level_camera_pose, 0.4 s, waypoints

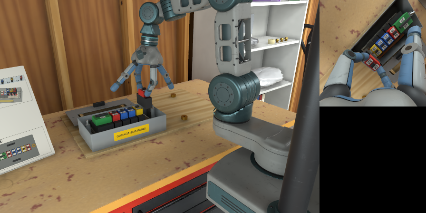R -62 322 920, -14 99 -9, -52 0 85, 34, tips 0 -26 157, 116 0 145, 0 27 157, -118 0 143. Base. Camera 476, -1 39 92, 100 1 0
R485581480486599491448500585034t500500500i500500500m500500500r500500500 B500500500

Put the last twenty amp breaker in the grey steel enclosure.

R485591480486599491448500585020t500514494m500478489
